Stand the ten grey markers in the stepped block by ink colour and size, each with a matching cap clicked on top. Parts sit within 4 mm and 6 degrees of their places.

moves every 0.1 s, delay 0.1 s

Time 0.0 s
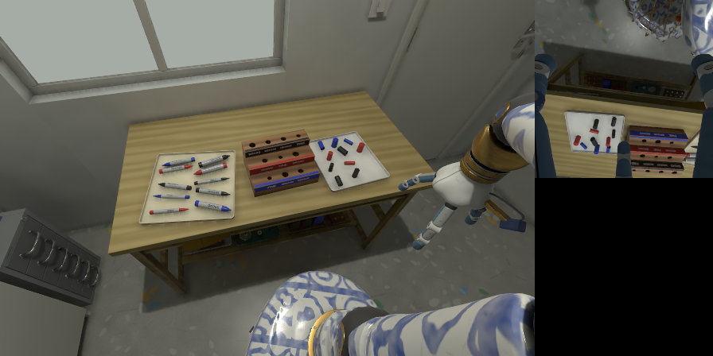C552 R589615310500600500401500514142t500418647i571541647m429541647e545530247

hold
B501503503
B504512510
B509524520
B513536530
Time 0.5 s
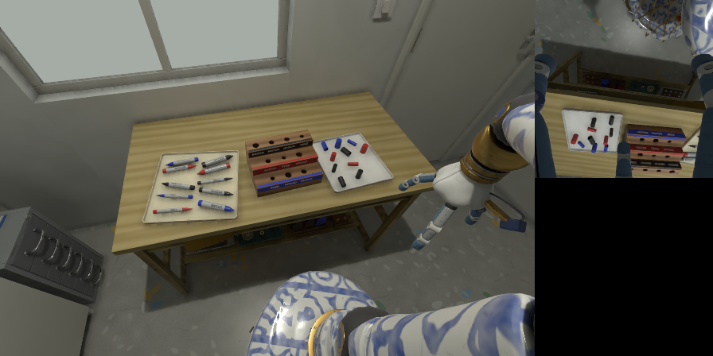C552 R589615310500600500401500514142t500418647i571541647m429541647e546530246

B516546538
B519555545
B521561550
B521563553
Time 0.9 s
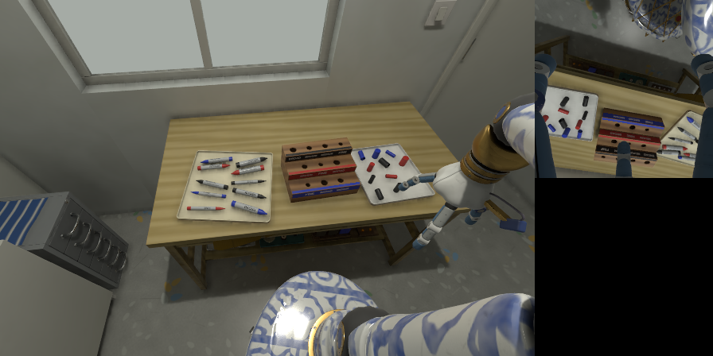C552 R589615310500600500401500514142t500418647i571541647m429541647e545530246

B521564553
B520561551
B519556546
B516547539
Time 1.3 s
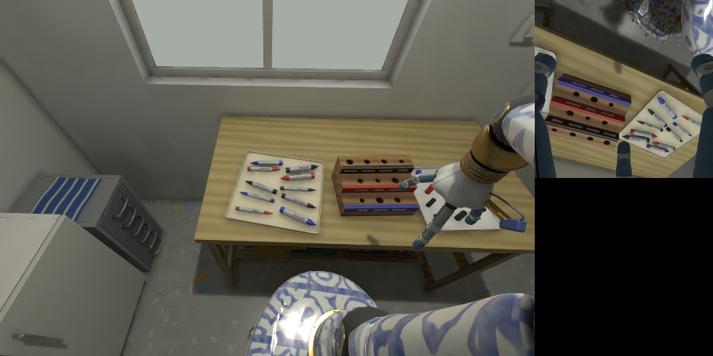C552 R589615310500600500401500514142t500418647i571541647m429541647e545530246

B514539532
B510528523
B506515513
hold
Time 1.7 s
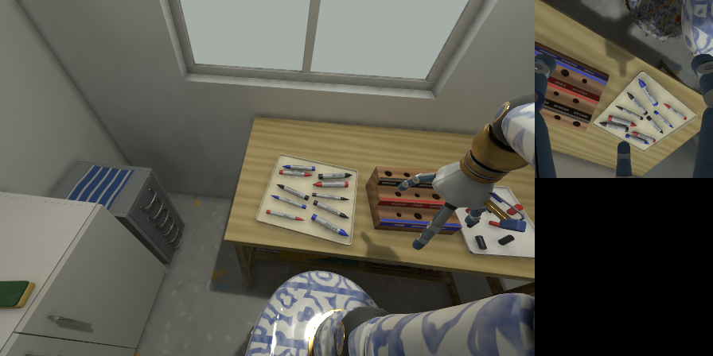C552 R589615310501600500401501514142t500418647i571541647m429541647e545530246

hold
hold
hold
hold
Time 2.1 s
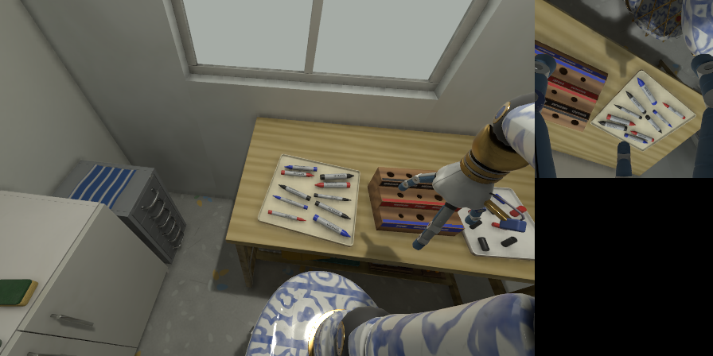C552 R589615310500600500401500514142t500418647i571541647m429541647e545530247

hold
R500498500t500505500i495497500m505497500
R499496501500499500500t500511500i491495500m509495500
R498495505500498500500t500511500i490494500m510494500
R496495510500497500500t500509499i491495499m509495499
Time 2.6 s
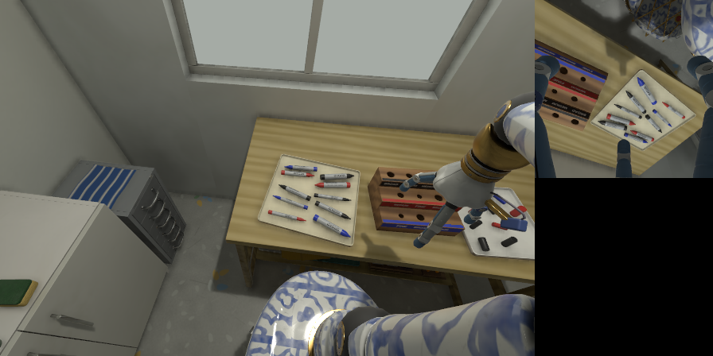C552 R589614311500600500401500513127t500428647i562536647m438536647e545530247

R494497515500497500500t500507500i491495500m509495500
R492499519500496500500t500505500i490495500m510494500
R491500521500496500500t500506500i490494500m510494500
R491500522500496500500t500507500i490494500m510494500
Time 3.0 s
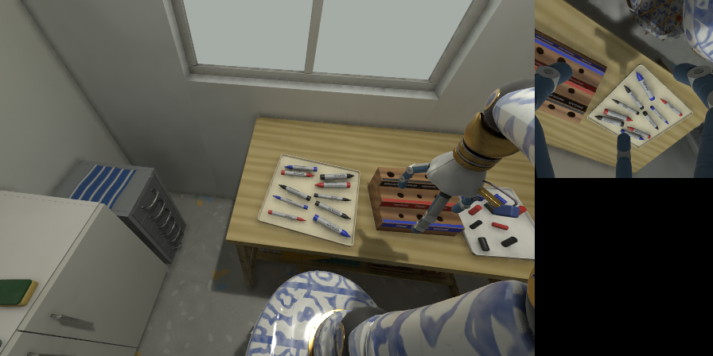C552 R586613319500600500400500508104t500436647i551529647m449529647e545529252

R491500522500497500500t500508500i490494500m510494500
R491500522501497500500t500508500i490494500m510494500
R490500522501496500500t500508500i490494500m510494500
R490500522501496500500t500508500i490494500m510494500
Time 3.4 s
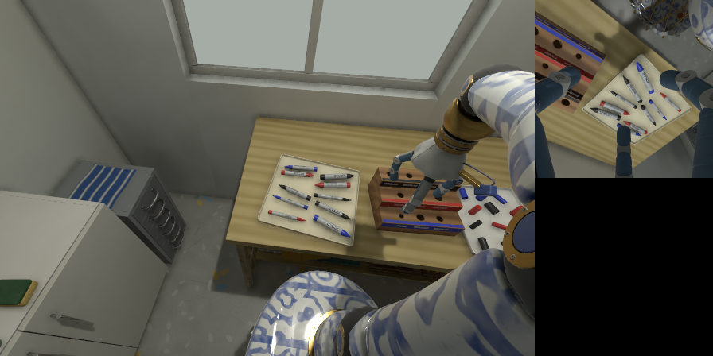C552 R582613328501600500400501502079t500446647i539522647m461522647e546530258

R491500522500496501500t500509500i489494500m511494500
R491500522500496501500t500510500i489494500m511494500
R491500522500496500500t500512500i490494500m510494500
R491500522501497500500t500512500i495497500m505497500
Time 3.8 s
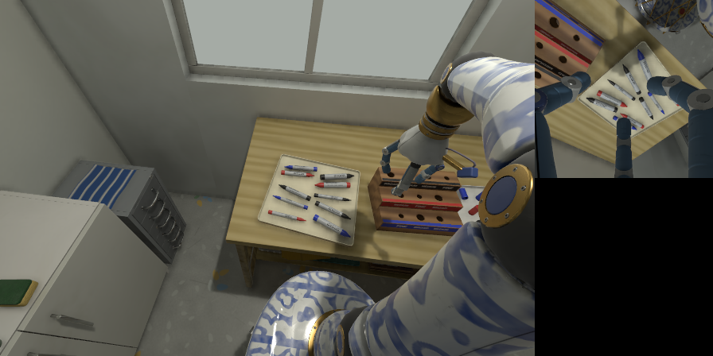C552 R579613336500600500400500497056t500456647i528516647m472516647e546530265

R491500522501497500500t500512500i496498500m504498500
R491500522500496500500t500506500
R490500522500496500500t500507498i489493496m511494496
R490500522501496500500t500502500i500499500m501500500
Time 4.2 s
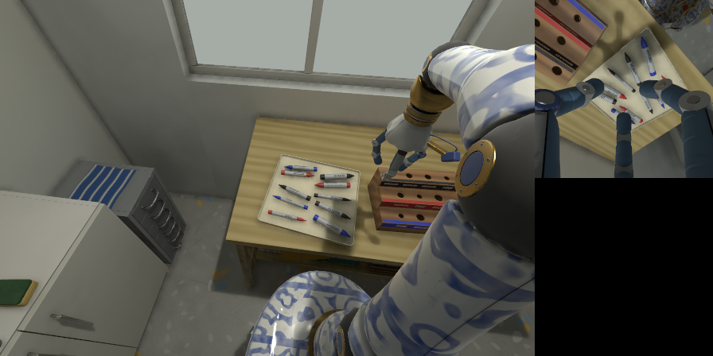C552 R575613345500600500400500492040t500469647i523513647m477513647e546532273

R491500521501497500500t500504499i497498499m503498499
R491501522500496500500t500511497i489494495m510494495
R491506522500496500500t500502501i503502501m497502501
R491512522500496500500
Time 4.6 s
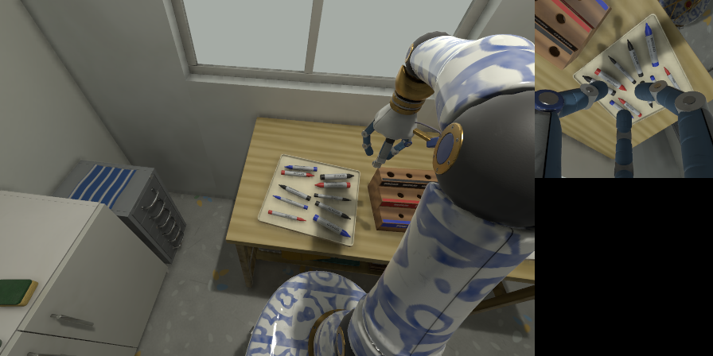C552 R571613354500600500401500487021t500477645i514508644m486508643e546534280

R491522521501497500500t500496502
R491531522501497500500m496502501
R491538520501496500500
R493542518500496500500
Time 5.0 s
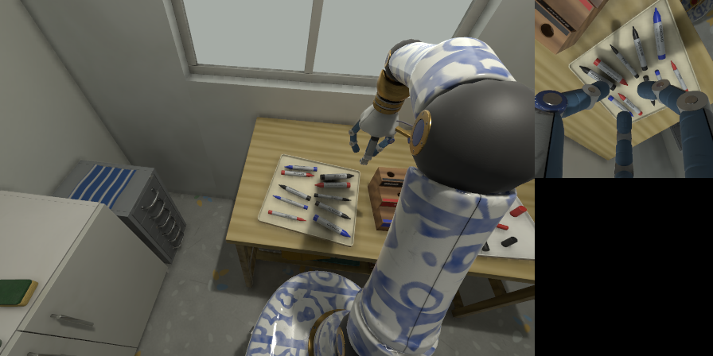C552 R568624363500600500402500482035t500474647i522513647m478513647e546538290

R495544512500496500500
R497544507501497500500
R499543503501497500500
R500543500501496500500
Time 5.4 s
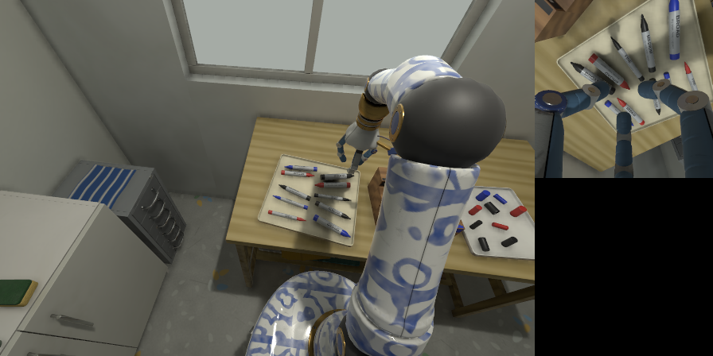C552 R566642368500600500403500477036t500474647i523513647m477513647e547543299

R500543500501496500500
R500543500501497500500e501514519
R500538500500497500500e500514518
R500533499e501513515
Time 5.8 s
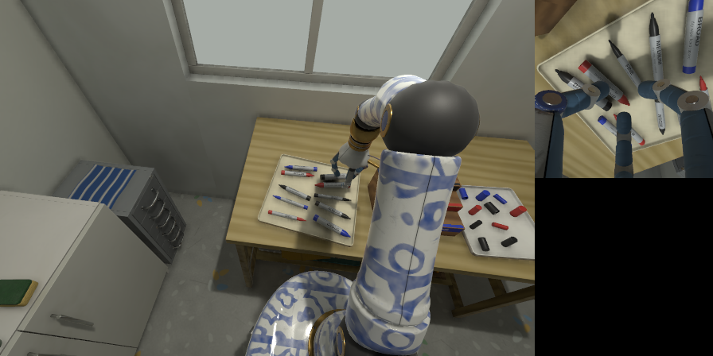C552 R566662368500600500404500471036t500474647i523513647m477513647e548549307

R500524499e502509511
R500514500e502506506
R500506500e501502502
Re500501500
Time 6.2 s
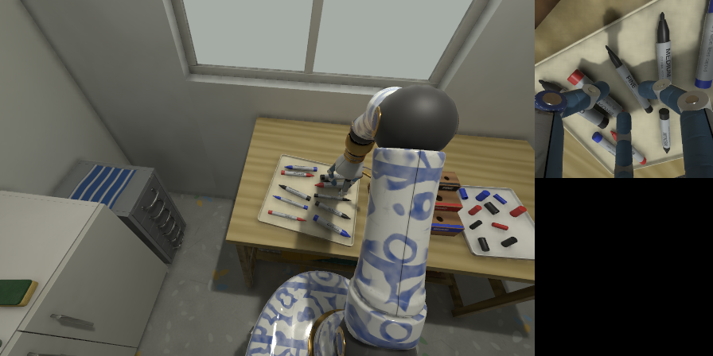C552 R566669368500600500404500470036t500474647i523513647m477513647e549552310

hold
hold
R500507501
R501516502
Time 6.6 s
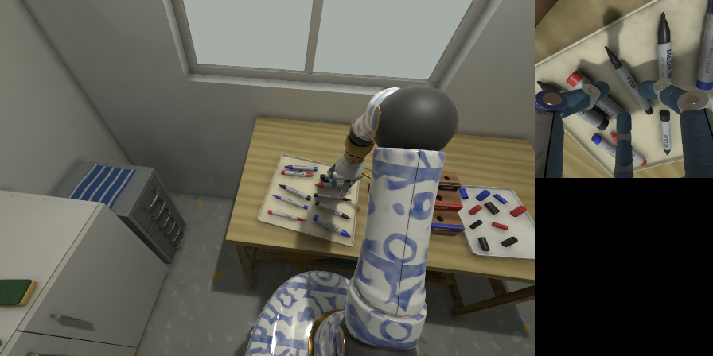C552 R566670368500600500404500471036t500474647i523513647m477513647e549552311

R501521502500501500500
R501520502
R500518501
R500516500
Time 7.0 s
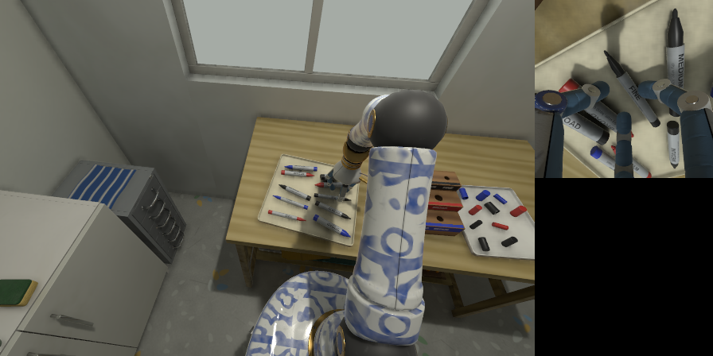C552 R566678369500600500404500471036t500474647i523513647m477513647e550557315

R500509499
R500503499
hold
hold
R500501500
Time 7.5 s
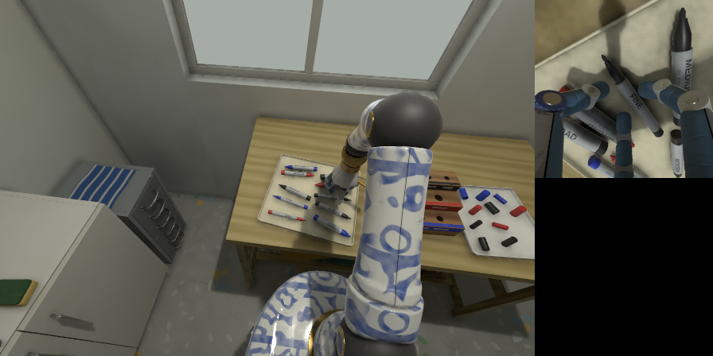C552 R566680369500600500404500471036t500474647i523513647m477513647e550558316

R500503500
R500505500
R500506500
R500506500
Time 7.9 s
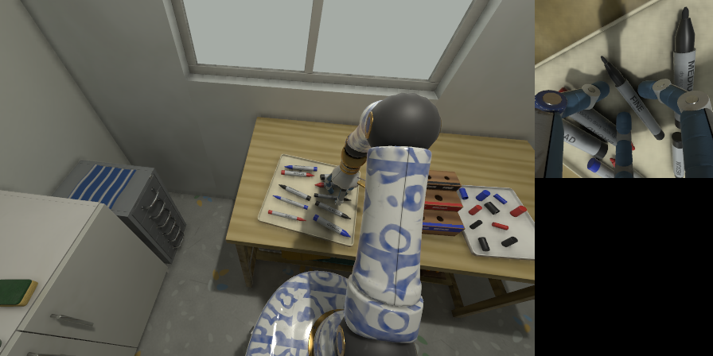C552 R566682369500600500404500471036t500474647i523513647m477513647e550559317

R500506500
R500500500
hold
hold
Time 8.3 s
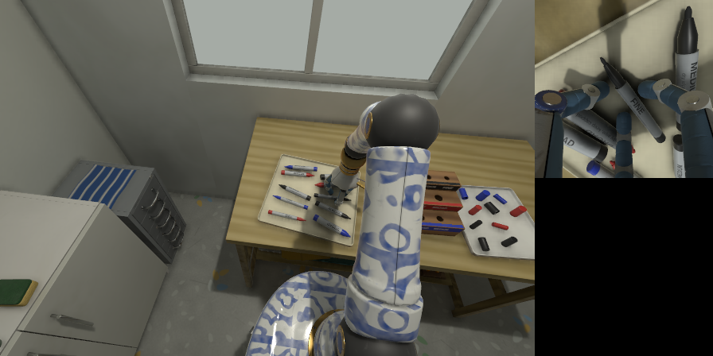C552 R566683369500600500404500471036t500474647i523513647m477513646e550559317

hold
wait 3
R500499499t500503500i497499500m502499500
Rt500505500i496498500m504498500
Rt500505500i495497500
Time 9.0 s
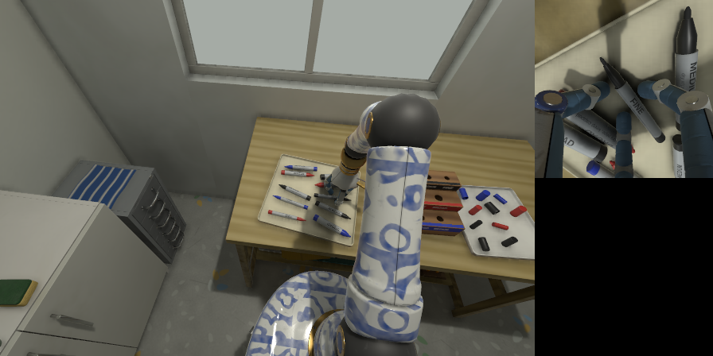C552 R566683369500600500404500471032t500476647i521512647m479512647e550559317

Rt500505500i495497500m504498500
Rt500505500i495497500m504497500
Rt500505500i495497500m504497500
Rt500505500i499500500m504497500
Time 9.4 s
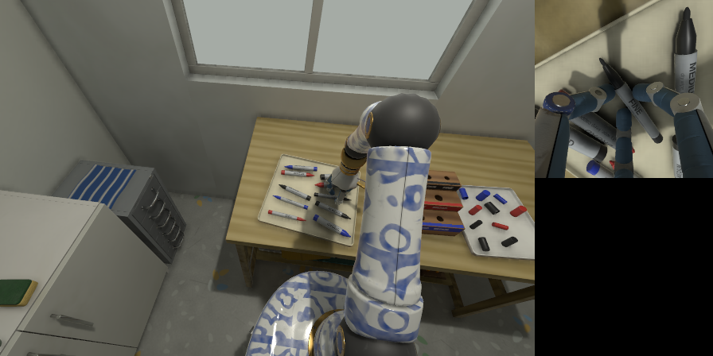C552 R566683369500600500404500471021t500482647i516509647m483509647e550559317

Rt500506500m505498500
Rt500506499m505498500
Rt500507499m505498500
Rt500500499m505497500
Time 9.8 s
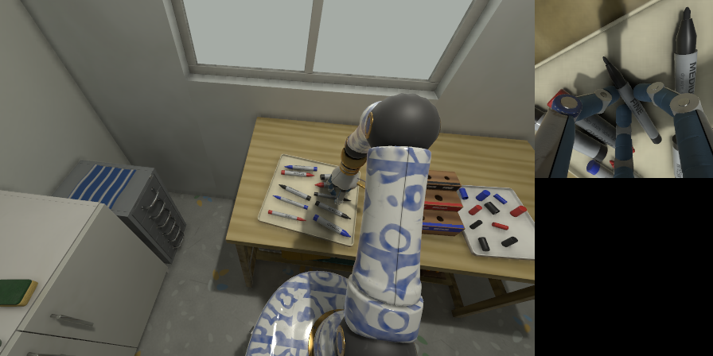C552 R566682369500600500404500471015t500487647i517511648m488507647e550559317

Rm505497500
Rm506497499
Rm507497499
Rt500501500i496497498m505498498
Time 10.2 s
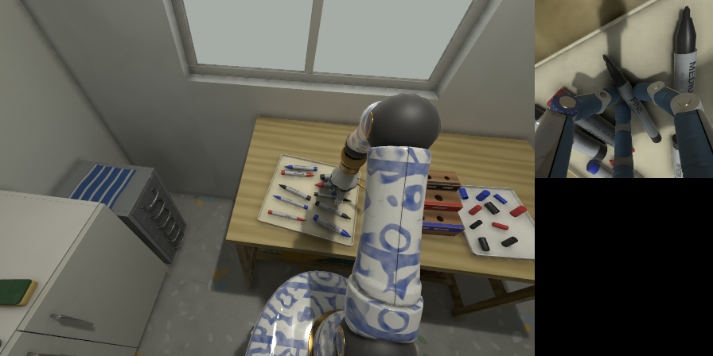C552 R566682369500600500404500471014t500486646i518510648m490505648e550559317

Rt500504499i492496497m507497496
hold
hold
hold
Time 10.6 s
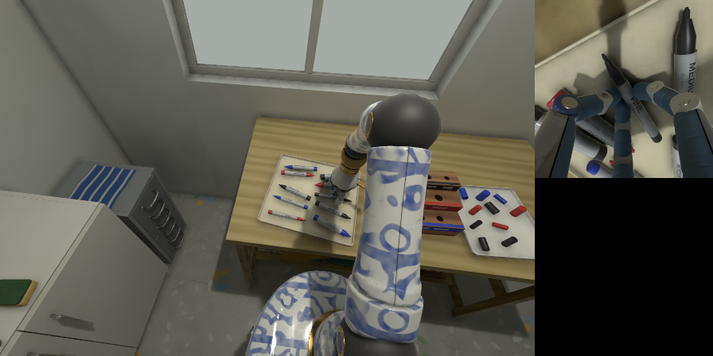C552 R566683369500600500404500471010t500488646i518509647m492502647e550559317

hold
hold
hold
R500495500
R500488500
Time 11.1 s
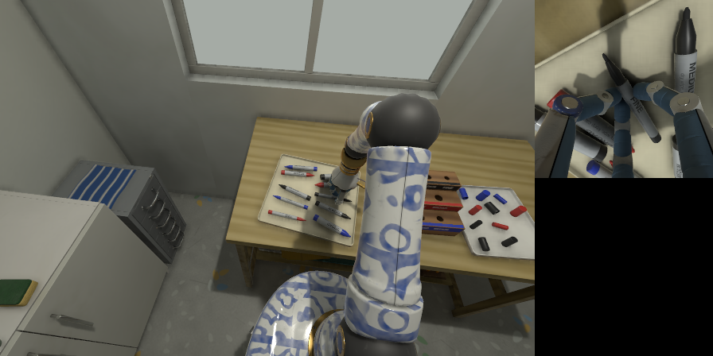C552 R566682369500600500404500471010t500489646i518510648m492502646e550559317

R500476500
R500466500
R500458500
R500455500i493496497
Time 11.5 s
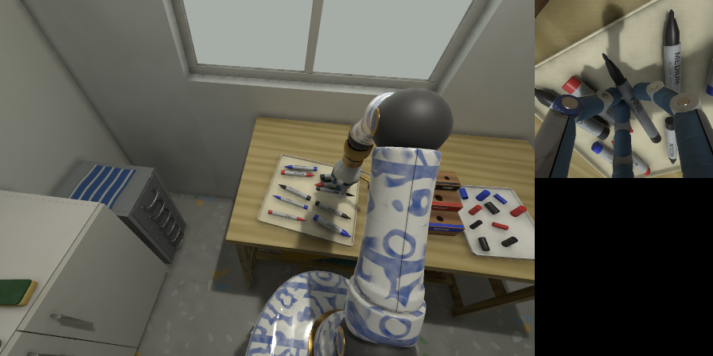C552 R566669369500600500404500471010t500489646i518509648m492502646e549552311

R500454500500500498500
R499453500500499495500
R498453500500497489500t500502499m505500498
R499454500500496484500m505499498
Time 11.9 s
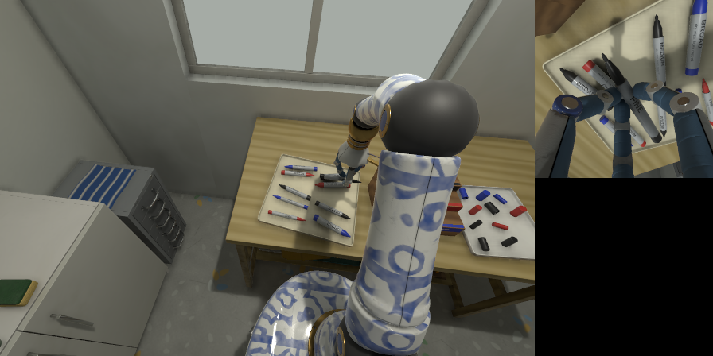C552 R566650369508600501405508470010t500488646i518509648m492502646e545544301

R504456500500496481500
R511461500499496481500
R522472501499495480500
R532483501500495480500
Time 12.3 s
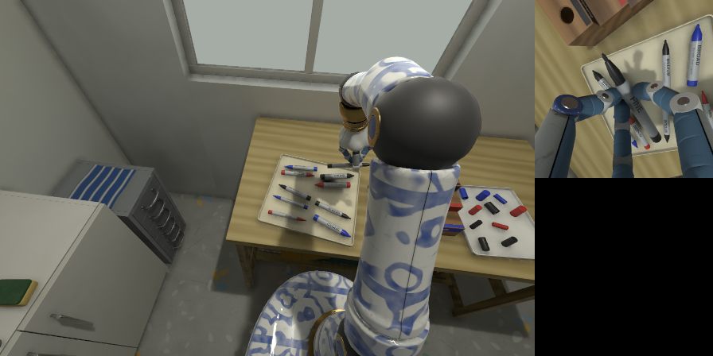C552 R571634369533594502412532464010t500489646i518509648m492502646e539541295

R540492501500495480500e490502502
R543498501500496480500
R544501501500495480500
R544502501501495480500
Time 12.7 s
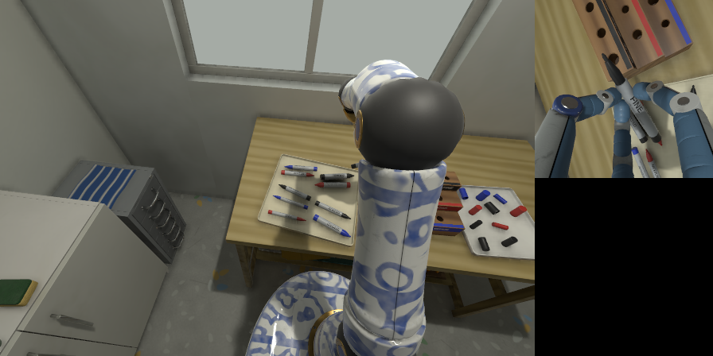C552 R589631369558582505427554458010t500489646i518509648m492502646e536542297

R546502501501495480500
R545502501501495479500
R544502501500495479500
R544502501500495480500
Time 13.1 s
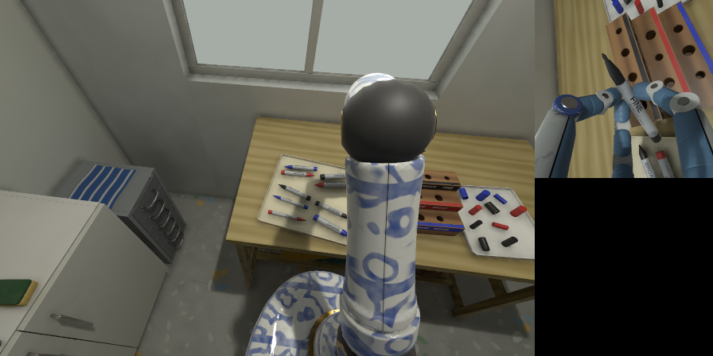C552 R608631369577563509448572454010t500489646i518509648m492502646e533546302

R545502501501495480500
R546503501501495480500e480529529
R545503501501495480500e479537533
R544503501500494479500e482543535
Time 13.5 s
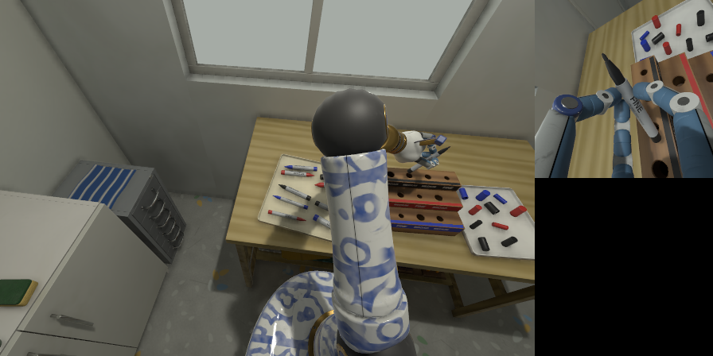C552 R627631370591539515472583452010t500489646i518509648m492502646e526557313

R544503501500494479500e488549535
R542503500500495480500
R535503500501495481500
R526504500501495482500
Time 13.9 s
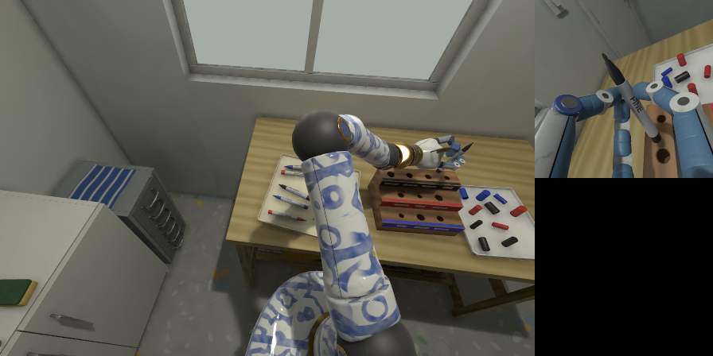C552 R644631370597513522499587451010t500489646i518509648m492502646e524575326

R515506499500496487500
R506508500500497492500
R502506499500499496500
R501505499
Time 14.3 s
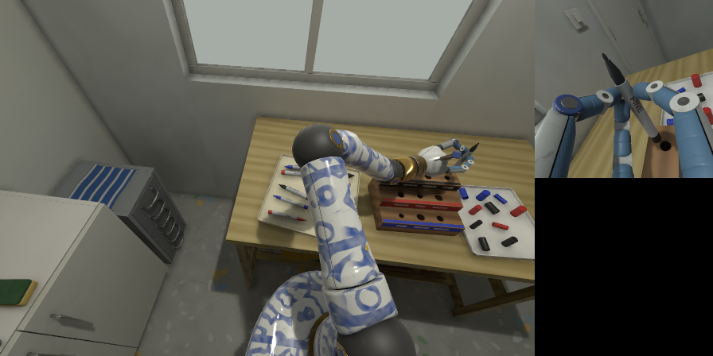C552 R648633370597500525513586451010t500489646i518509648m492502646e526585331

hold
hold
hold
R500501500
R500503499501500500500
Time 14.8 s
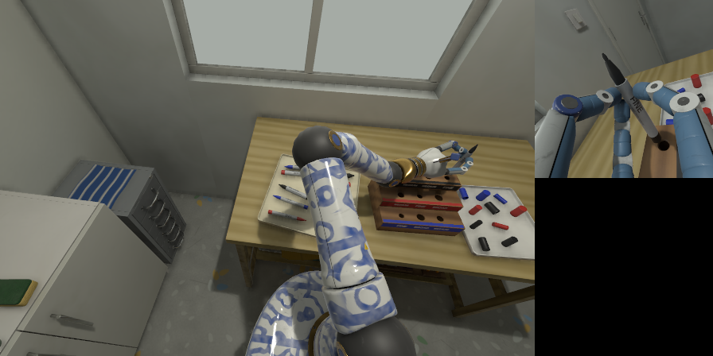C552 R648634370597500525513586451010t500489646i518509648m492502646e526586331

R501505498
R501505497
R500506498501500501500
R500506499
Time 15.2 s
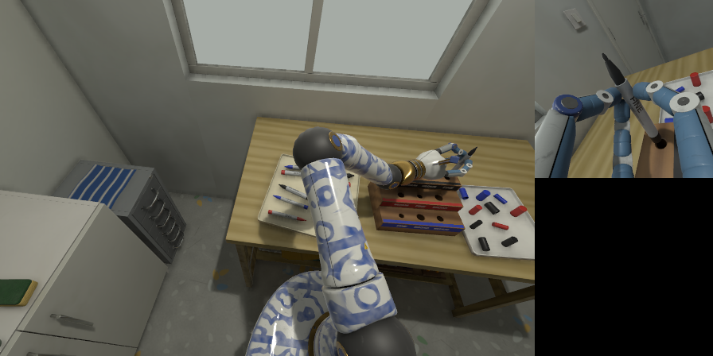C552 R648636369597500525513587452010t500489646i518509648m492502646e526587332

R500506499
R500506500
R500506500
R500506500
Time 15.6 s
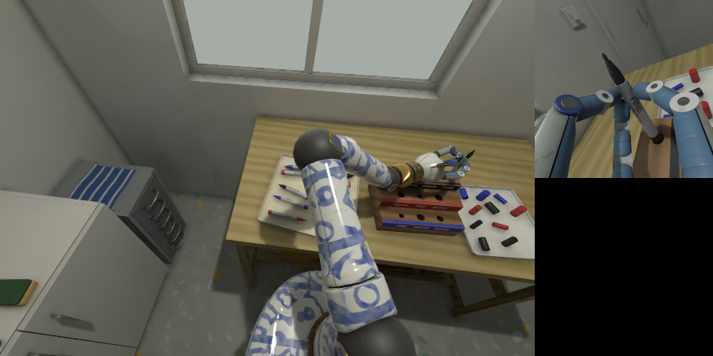C552 R648639369597500525513587453010t500489646i518509648m492502646e526589332

R500506499
R500505500
R500506500
R500506500
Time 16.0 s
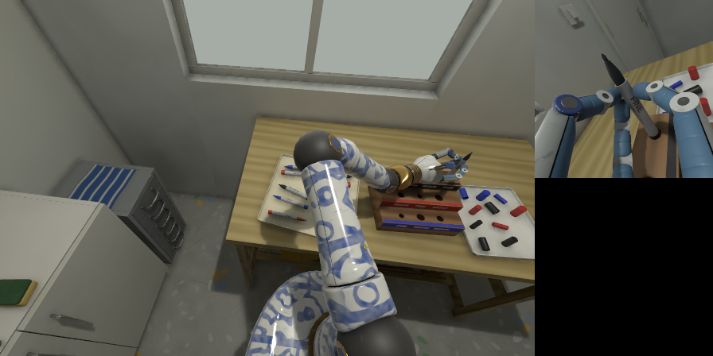C552 R648641369597500525513587453010t500489646i518509648m492502646e527591333

R500506500
R500506500
R500506500
R500506500
